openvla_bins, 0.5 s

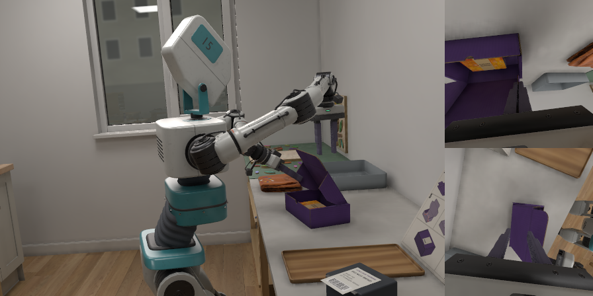R 388 10 1546, 8 98 18, -98 11 -17, 46. L 309 121 1688, 82 49 29, -27 -12 96, 2. Base. Camera 559, -7 -98 -17

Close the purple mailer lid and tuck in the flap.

102 141 138 125 122 128 91 128 128 128 128 128 128 1 128 128 128
